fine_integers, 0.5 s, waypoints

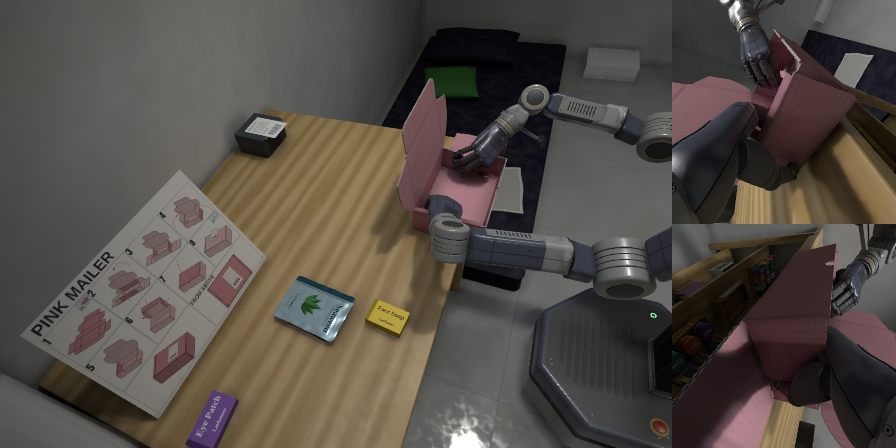R 581 -133 803, 72 3 -69, -1 100 2, 0, tips 14 41 123, 20 52 126, 5 51 126, -13 50 121, -29 49 109. L 599 96 814, 45 -26 -86, 16 96 -22, 42, tips 15 -27 124, 21 -86 125, 4 -82 125, -12 -76 122, -27 -71 110. Base. Camera 473 750 1613, 34 -56 -76, -91 -38 -14
58131,-13280,80264,-58,23346,338,0,1437,4059,12327,2045,5233,12617,525,5140,12582,-1273,4999,12143,-2889,4947,10921,59922,9627,81436,1381,26347,-3417,4199,1499,-2694,12449,2085,-8624,12523,383,-8161,12533,-1235,-7560,12191,-2726,-7110,10957,0,0,0

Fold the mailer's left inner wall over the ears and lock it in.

57865,-13157,79070,-108,23259,394,0,2020,7642,10295,1877,2637,11319,514,4079,11908,-1196,4525,11938,-2707,4726,10825,60108,10078,81468,1331,26361,-3405,3332,1524,-3595,12452,2089,-8622,12517,381,-8116,12551,-1240,-7534,12155,-2739,-6699,10965,-1,12,-1
